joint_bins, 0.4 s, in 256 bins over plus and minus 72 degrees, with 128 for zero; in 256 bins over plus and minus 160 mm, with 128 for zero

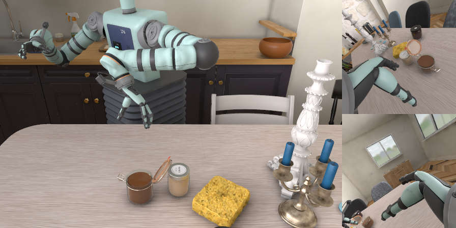R joints 38 42 -17 127 -134 51 -109, 468 -40 344, -5 98 -20, 100 6 6, 81, tips 13 -10 103, 18 89 104, 3 90 105. L joints 37 89 -32 129 129 -150 -128, 375 425 189, 28 3 -96, 45 -89 10, 81, tips 13 10 103, 18 -89 104, 3 -89 105. Torso joints 222. Camera 807 1040 606, -62 -63 -47, -71 70 0

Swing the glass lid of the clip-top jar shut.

127 128 128 128 128 128 128 255 128 128 128 128 128 128 128 128 128 166 126 78 123 121 128 135 255 128 128 128 128 128 128 128 128 128 129
